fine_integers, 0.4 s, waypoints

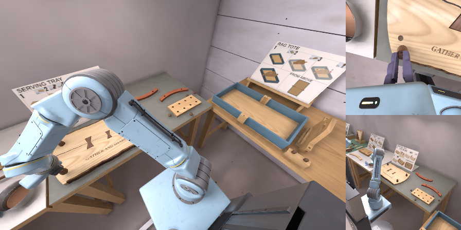R 421 446 92, 31 16 -94, 46 -89 0, 10. Base. Camera 4 139 616, 54 -39 -75, -58 -81 0
42083,44622,9164,-29269,-7160,-5298,1035,0,0,0

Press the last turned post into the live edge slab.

44183,45901,8579,-29371,-7236,-5318,0,2,17,-1
